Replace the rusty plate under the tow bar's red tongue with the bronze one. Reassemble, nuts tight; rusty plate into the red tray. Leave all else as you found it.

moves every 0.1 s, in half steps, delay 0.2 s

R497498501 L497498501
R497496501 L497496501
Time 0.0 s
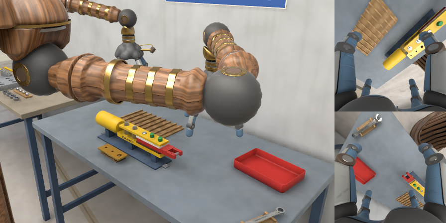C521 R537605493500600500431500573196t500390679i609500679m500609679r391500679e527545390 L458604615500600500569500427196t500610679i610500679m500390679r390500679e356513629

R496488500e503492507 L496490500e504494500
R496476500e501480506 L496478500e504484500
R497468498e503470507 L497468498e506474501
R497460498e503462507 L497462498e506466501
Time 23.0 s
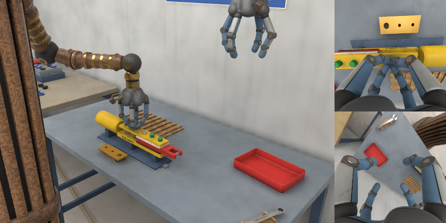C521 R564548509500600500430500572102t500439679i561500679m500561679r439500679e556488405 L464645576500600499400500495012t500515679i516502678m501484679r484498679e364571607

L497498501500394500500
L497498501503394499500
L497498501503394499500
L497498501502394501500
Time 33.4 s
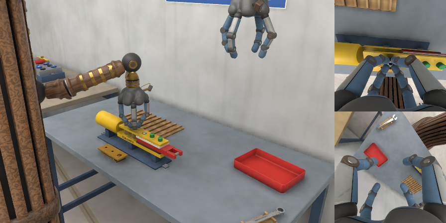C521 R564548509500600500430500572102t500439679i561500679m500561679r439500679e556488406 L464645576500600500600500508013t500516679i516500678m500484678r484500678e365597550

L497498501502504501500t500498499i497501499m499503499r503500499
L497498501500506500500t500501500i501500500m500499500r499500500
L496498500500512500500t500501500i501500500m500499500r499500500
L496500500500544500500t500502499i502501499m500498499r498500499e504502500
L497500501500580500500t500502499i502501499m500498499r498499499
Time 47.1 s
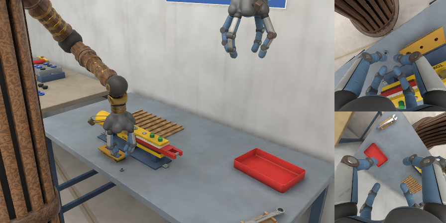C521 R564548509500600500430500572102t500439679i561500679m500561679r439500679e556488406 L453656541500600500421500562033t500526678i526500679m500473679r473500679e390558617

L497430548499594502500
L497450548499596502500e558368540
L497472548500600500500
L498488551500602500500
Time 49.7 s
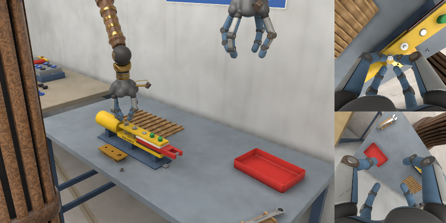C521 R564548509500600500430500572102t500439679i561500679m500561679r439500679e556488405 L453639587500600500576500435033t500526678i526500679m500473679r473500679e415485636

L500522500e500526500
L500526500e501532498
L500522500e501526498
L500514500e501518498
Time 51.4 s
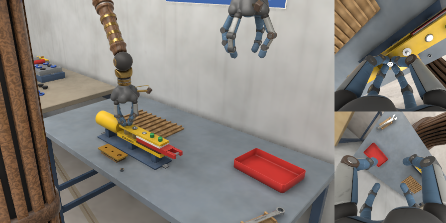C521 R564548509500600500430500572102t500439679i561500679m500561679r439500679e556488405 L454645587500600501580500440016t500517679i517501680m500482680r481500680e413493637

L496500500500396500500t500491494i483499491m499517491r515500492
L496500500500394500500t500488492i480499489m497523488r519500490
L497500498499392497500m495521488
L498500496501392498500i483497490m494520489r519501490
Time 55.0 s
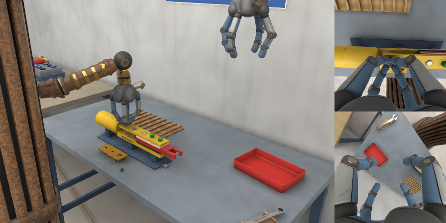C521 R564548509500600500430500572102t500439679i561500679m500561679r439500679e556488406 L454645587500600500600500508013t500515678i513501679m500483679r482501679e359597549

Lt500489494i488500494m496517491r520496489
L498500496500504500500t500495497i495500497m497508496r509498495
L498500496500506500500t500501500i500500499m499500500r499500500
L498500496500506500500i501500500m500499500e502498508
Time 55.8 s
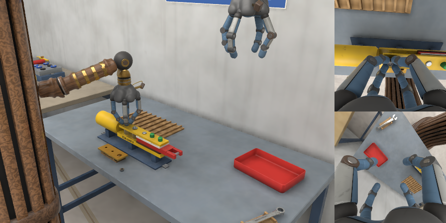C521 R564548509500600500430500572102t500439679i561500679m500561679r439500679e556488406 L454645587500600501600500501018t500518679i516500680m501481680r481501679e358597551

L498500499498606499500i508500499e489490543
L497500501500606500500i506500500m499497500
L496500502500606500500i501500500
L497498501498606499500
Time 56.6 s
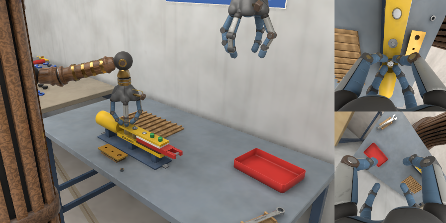C521 R564548509500600500430500572102t500439679i561500679m500561679r439500679e556488406 L454645587500600501500501400027t500523679i524500678m500476679r477500679e351588578

L496498500498608499500
L497500501498600499500
L497500501497588501500
L496498500497584501500e516454556
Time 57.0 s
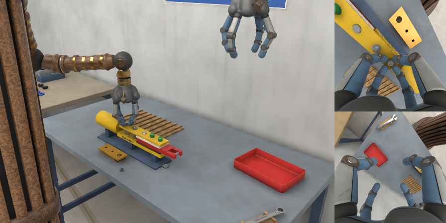C521 R564548509500600500430500572102t500439679i561500679m500561679r439500679e556488405 L454645587500600501426501432027t500523679i524500678m500476679r477500679e350576600

L496498500498592499500
L496500500498602499500
L497500501500606500500
L497498501500606500500
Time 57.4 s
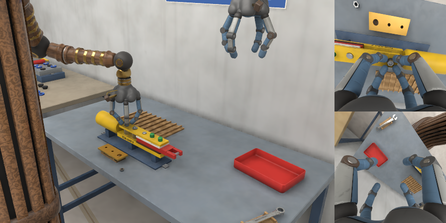C521 R564548509500600500430500572102t500439679i561500679m500561679r439500679e556488405 L454645587500600500400500496027t500523679i524500678m500476679r477500679e354564614

L497498501498606499500
L497498501497606501500
L497498501500606500500
L496498500500606500500
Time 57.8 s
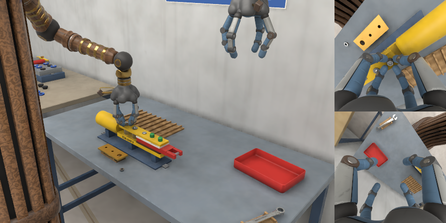C521 R564548509500600500430500572102t500439679i561500679m500561679r439500679e556488405 L454645587500600500437500578027t500523679i524500678m500476679r477500679e366543631

L497498498499606502500
L498498499498608499500
L497498501498608499500
L497498501500606500500
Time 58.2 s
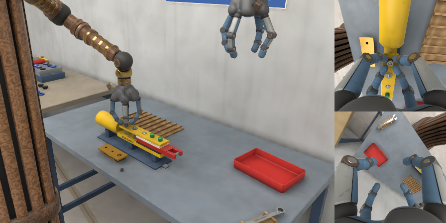C521 R564548509500600500430500572102t500439679i561500679m500561679r439500679e556488405 L454645587500600501504499600027t500523679i524500678m500476679r477500679e375530637

L498498499500606500500
L497498501499606502500
L496498500499606502500
L497498501500606500500
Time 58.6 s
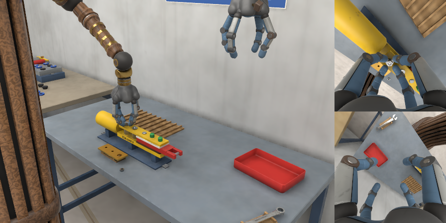C521 R564548509500600500430500572102t500439679i561500679m500561679r439500679e556488405 L454645587500600501583500556027t500523679i524500678m500476679r477500679e393510641

L496498500500606500500
L496498500498606499500
L497500501497600501500
L497500501499594502500e552462481
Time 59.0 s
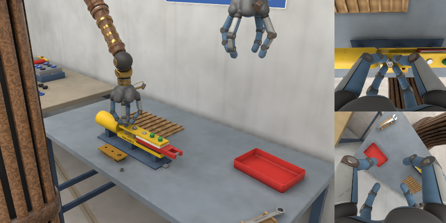C521 R564548509500600500430500572102t500439679i561500679m500561679r439500679e556488405 L454645587500600500597500477027t500523679i524500678m500476679r477500679e409496639

L497498501500564500500e520490491
L496498500500524500500
L496498500500504500500
hold
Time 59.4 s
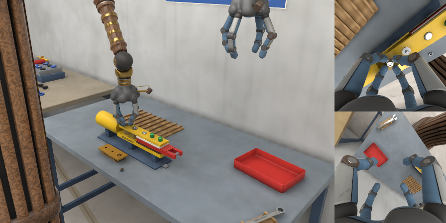C521 R564548509500600500430500572102t500439679i561500679m500561679r439500679e556488405 L454645587500600500576500435027t500523679i524500678m500476679r477500679e415492636

Lt500499500m500501500r501500500
L498500499500498500500t500495500i496500500m500505500r505500500
L497502498500496500500
L497502498500494500500t500495500m500505500r505500500
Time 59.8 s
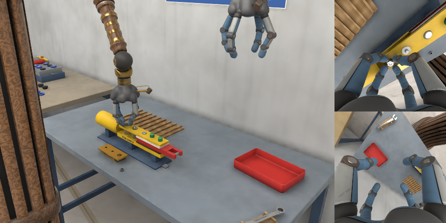C521 R564548509500600500430500572102t500439679i561500679m500561679r439500679e556488405 L454645587500600500576500435027t500523679i524500678m500477679r477500679e415492636

L497500501500492500500t500495500i496500500m500505500r506500500
L496498502501464498500t500495500i496500501m500501500r506500500
L496498500501422498500t500497500i496500500r501500499
L496500500500398500500t500500499i495500500
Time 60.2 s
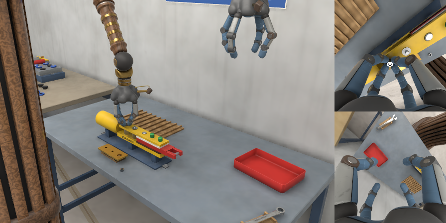C521 R564548509500600500430500572102t500439679i561500679m500561679r439500679e556488405 L454645587500600500581500441016t500516679i519500679m500481680r482500680e415493636

L496500502500394500500t500495498i494499497m500508497r508501496
L497500501501394498500t500491495i487498492m500514493r515501493
L497500498501394498500t500486492i482498488m500519489r522501489
L497500498500394500500m500519489
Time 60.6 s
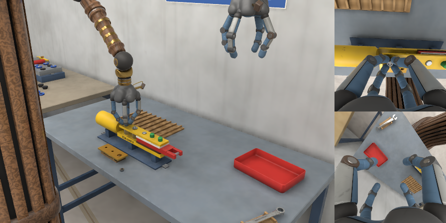C521 R564548509500600500430500572102t500439679i561500679m500561679r439500679e556488405 L454645587500600500599500513014t500515679i517501680m500482679r482499680e400504641

L496500500500392500500t500488493r520500489
L496498500501392498500i482497489
L495498497501394498500r519498489
L495500497500394500500
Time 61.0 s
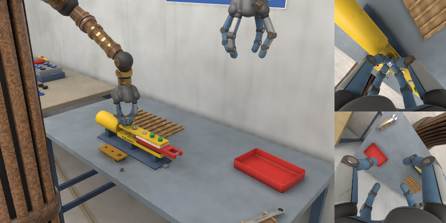C521 R564548509500600500430500572102t500439679i561500679m500561679r439500679e556488405 L454645587500600500557500582011t500514678i517502678m500483679r485501679e384520640

L498498496500394500500
L498498496500394500500
L498498496500394500500i482496490
L498500496500394500500
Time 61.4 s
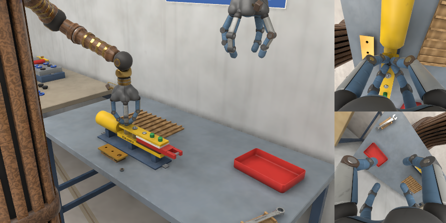C521 R564548509500600500430500572102t500439679i561500679m500561679r439500679e556488405 L454645587500600500468500595011t500514678i516502678m500483679r485501679e366540633

L498500496502394501500m499519489r518497489
L500498496502394501500
L500498496501392498500
L499500497501392498500
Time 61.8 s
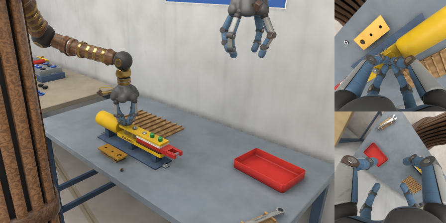C521 R564548509500600500430500572102t500439679i561500679m500561679r439500679e556488405 L453645587499600499414500550011t500514678i517502679m500483679r485501679e358553624

L501498498500394500500
L501498498502394501500
L501500498503394499500t500489494i482495489m498519489r518496490
L501498498503394499500
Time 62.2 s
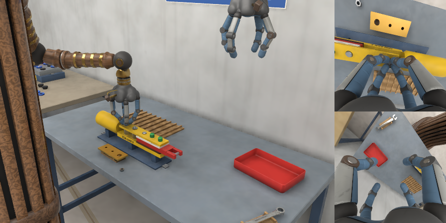C521 R564548509500600500430500572102t500439679i561500679m500561679r439500679e556488405 L453645587500600499404499470011t500514678i517502679m501483679r485501679e351570607

L500498500501394498500
L500500500501394498500
L500500500502392501500
L499500502502392501500
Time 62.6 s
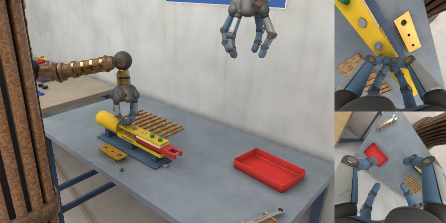C521 R564548509500600500430500572102t500439679i561500679m500561679r439500679e556488405 L454645586500600499466499406012t500514679i516501678m500483679r484501679e350587580

L499500502502394501500
L499498502502394501500
L497498501503394499500
L496500502503396499500
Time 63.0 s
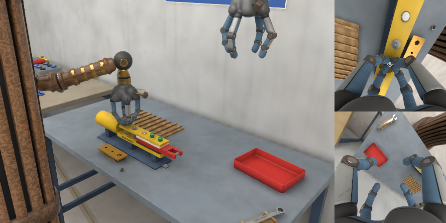C521 R564548509500600500430500572102t500439679i561500679m500561679r439500679e556488406 L454645586500600499537499407012t500514679i516501678m500483679r484501679e353593565

L496498502502398501500t500490494r519495489
L497498501500398500500
L496500500500402500500e519506467
L496498500502422501500
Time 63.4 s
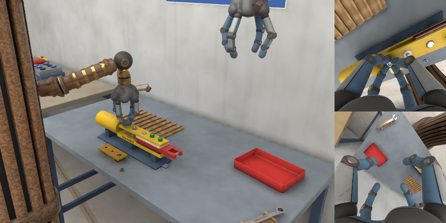C521 R564548509500600500430500572102t500439679i561500679m500561679r439500679e556488406 L454645587500600500596500472012t500514678i516501678m500483679r484501680e358597552

L496498500502462501500
hold
L496500500500500500500
hold
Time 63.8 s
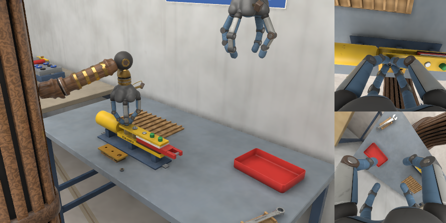C521 R564548509500600500430500572102t500439679i561500679m500561679r439500679e556488406 L454645587500600500600500508012t500514678i516501678m500483679r484501679e359597549

Lt500490495m499520488r519494489
Lt500495497i490498494m500511494r511496494
L494498498500506500500t500499500i499500500m500501500r501500500
L496500500500508500500t500501500i501500500m500499500r499500500e498498511
L496500500500508500500t500501500i501500500m500498500r499500500e497496515
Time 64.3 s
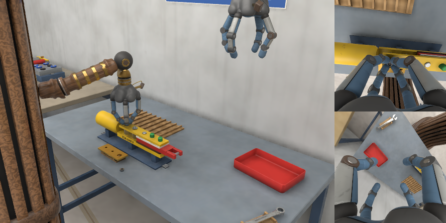C521 R564548509500600500430500572102t500439679i561500679m500561679r439500679e556488406 L454645587500600500600500508012t500514679i517501678m500483679r484501680e359597549

L496500500500526500500t500502499i502499499m500498499r498499499
L496500500500564500500t500502499i502499499m500497499r498499499
L496500500500594500500t500507499i506499500m500495500r493499499
L498500499499604497500t500507499i505499500m500497500r494499499
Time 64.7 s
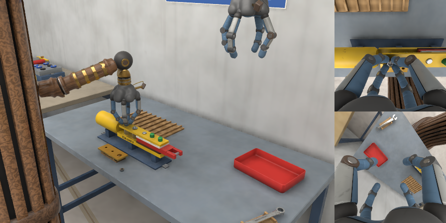C521 R564548509500600500430500572102t500439679i561500679m500561679r439500679e556488406 L454645587500600500600500491017t500517679i519501678m500481679r481501680e358596552

L498500499498606499500t500506500i503499501r496499500e485488552
L496498500500606500500t500501500r499499500
L497498501498606499500r501500500
L497498501498608499500
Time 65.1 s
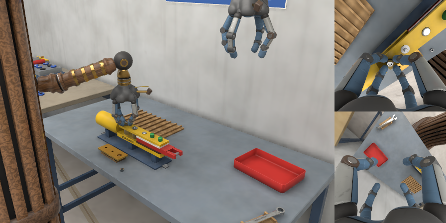C521 R564548509500600500430500572102t500439679i561500679m500561679r439500679e556488406 L454645587500600501555501416028t500525678i524500679m500477679r476500679e353593566

L497500501498608499500t500499501
L496500500498606499500t500500501
L497498501498606499500
L497498501498606499500
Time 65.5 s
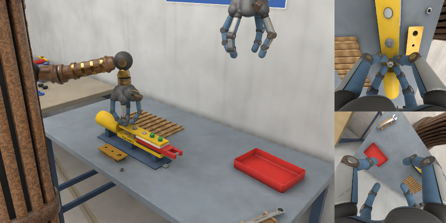C521 R564548509500600500430500572102t500439679i561500679m500561679r439500679e556488406 L454645587500600500475500403027t500523679i524500679m500477679r477500679e350583587

L497500498498602499500
L496500500498592499500
L496498500498584499500e514452559
L496498500497590501500e519454552
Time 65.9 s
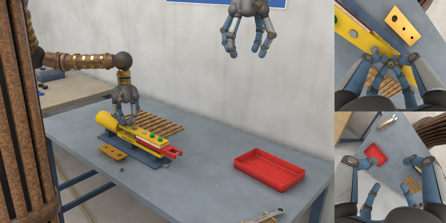C521 R564548509500600500430500572102t500439679i561500679m500561679r439500679e556488405 L454645587500600501419500442027t500523679i524500679m500477679r477500679e351573603

L497498501499600502500
L497500501500604500500
L497500501498606499500
L497498501498606499500
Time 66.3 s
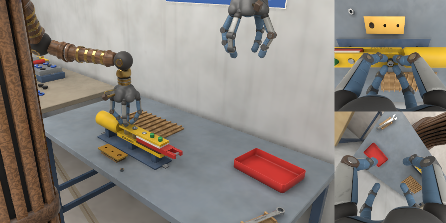C521 R564548509500600500430500572102t500439679i561500679m500561679r439500679e556488405 L454645587499600501402499521027t500523679i524500679m500477679r477500679e357557621

L497498501498606499500
L497498498499606502500
L497498498499606502500
L497498501498606499500
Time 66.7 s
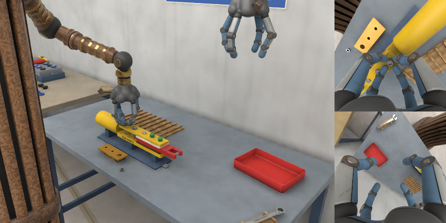C521 R564548509500600500430500572102t500439679i561500679m500561679r439500679e556488405 L454645587500600500440500580027t500523679i524500679m500477679r477500679e364544630

L497498501498606499500
L496498500500606500500
L497498501500608500500e571422519
L497498501499608502500
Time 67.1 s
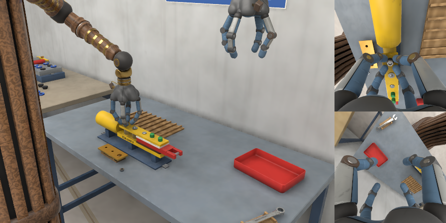C521 R564548509500600500430500572102t500439679i561500679m500561679r439500679e556488405 L454645587500600500519500598027t500523679i524500679m500477679r477500679e377528638

L497498501499606502500
L498498499498606499500
L497498501498606499500
L496498500500606500500
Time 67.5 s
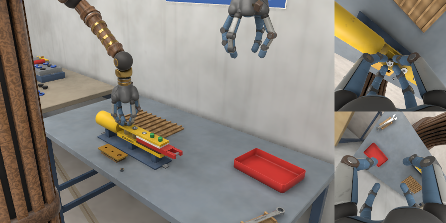C521 R564548509500600500430500572102t500439679i561500679m500561679r439500679e556488405 L454645587500600501585500552027t500523679i524500679m500477679r477500679e392511641

L496498500500606500500
L497498501500602500500
L497498501500596500500e559458479
L496500500499574502500e528480490
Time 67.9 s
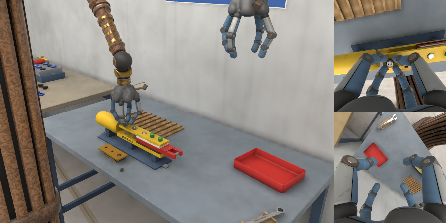C521 R564548509500600500430500572102t500439679i561500679m500561679r439500679e556488405 L454645587500600501596500473027t500523679i524500679m500477679r477500679e408497639

L494500501499536502500
hold
hold
hold
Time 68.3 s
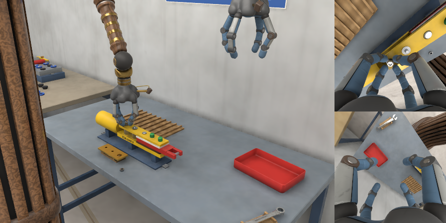C521 R564548509500600500430500572102t500439679i561500679m500561679r439500679e556488405 L454645587500600500576500435027t500523679i524500679m500477679r477500679e415491636

hold
hold
L499500497
hold
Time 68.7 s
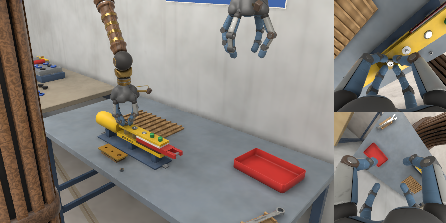C521 R564548509500600500430500572102t500439679i561500679m500561679r439500679e556488405 L454645587500600500576500435027t500523679i524500679m500477679r477500679e415491636

hold
hold
L494498501t500495500i495500500m500504500r505500500
L494498501500496500500
L497498501500494500500t500494500i494500500m500504500r505500500
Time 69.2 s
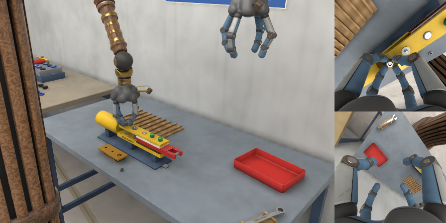C521 R564548509500600500430500572102t500439679i561500679m500561679r439500679e556488405 L454645587500600500576500435027t500523679i524500679m500477679r477500679e415492636

L497498501501488498500t500494500i494500500m500505500r505500500
L496500500501452498500t500494500i494500500m500505500r505500500
L496500500500412500500t500499500i494500500m500500499r503500500
L494500501500396500500t500496497i495500497m499505497r505500497
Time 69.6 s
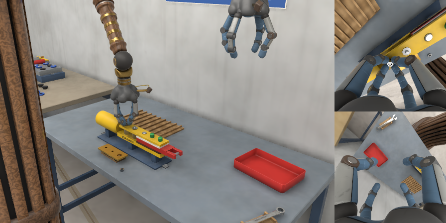C521 R564548509500600500430500572102t500439679i561500679m500561679r439500679e556488405 L454645587500600500582500443016t500517680i517500680m500481680r482500680e414492637

L496500500500392500500t500491494i488500492m499513493r511500493
L496500500500392500500t500486492i482499488m499518490r517500489
L496500500501392498500t500486492i481499488m499519489r518500489
L497498498501392498500m499518490r517500490
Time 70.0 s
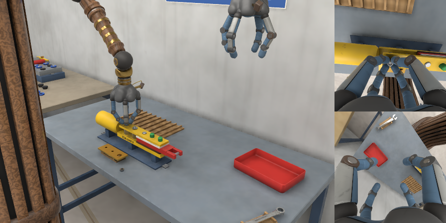C521 R564548509500600500430500572102t500439679i561500679m500561679r439500679e556488405 L454645587499600500598501519015t500516679i516500679m501482679r484500679e399504641

L497498498500392500500
L497498498500394500500i482500489
L497498498501394498500
L497498498501392498500
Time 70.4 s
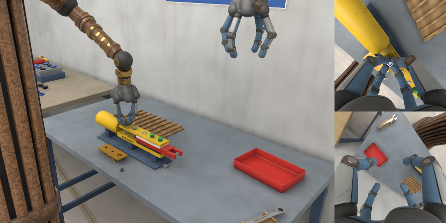C521 R564548509500600500430500572102t500439679i561500679m500561679r439500679e556488405 L454645587499600500552500585014t500516679i515500679m501482678r484500678e383520640

L499498497500392500500
L499498497500394500500
L499498497500394500500
L498498499500394500500
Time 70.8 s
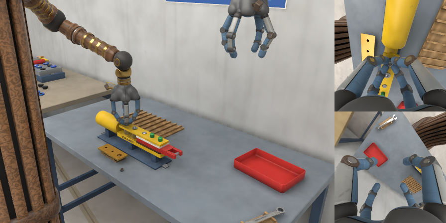C521 R564548509500600500430500572102t500439679i561500679m500561679r439500679e556488405 L454645587500600500472500596014t500516679i515500679m501483678r484500678e369537635

L498498499503392499500
L500498500503392499500
L500498500500394500500
L500498500500394500500
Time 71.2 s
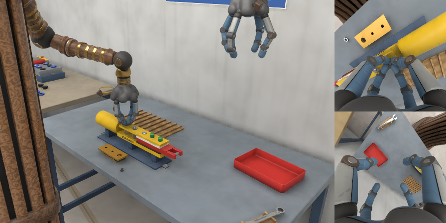C521 R564548509500600500430500572102t500439679i561500679m500561679r439500679e556488405 L454645587500600500406500535014t500516679i515500679m501483678r484501678e356558619

L500498500503394499500i482501489m497517490r517499490
L500498500503392499500
L499498502500392500500
L499498502500394500500
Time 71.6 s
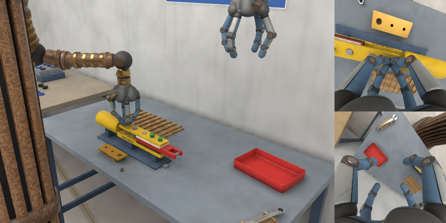C521 R564548509500600500430500572102t500439679i561500679m500561679r439500679e556488405 L454645587500600500406500465014t500516679i515500679m500483678r484501678e351571606

L497498501503394499500
L497498501503394499500
L497498501502394501500
L497498501502392501500
